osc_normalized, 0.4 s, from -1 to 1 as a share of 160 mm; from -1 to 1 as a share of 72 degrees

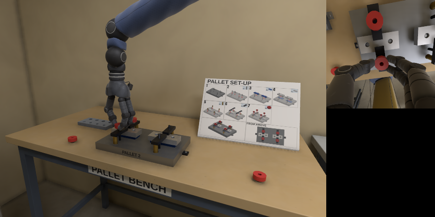R 562 -286 966, 0 1 -100, -49 -87 0, 28, tips 0 -25 176, 15 25 177, -15 25 178. Base. Camera -187 -543 1239, 96 10 -26, 10 -99 1

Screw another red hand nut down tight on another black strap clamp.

[0.003, -0.002, -0.006, 0.002, 0.001, -0.566, 0.83, 0.000, 0.000, 0.000, 0.000, 0.000, 0.000, 0.000, 0.000, 0.000, 0.000, 0.000, 0.000]
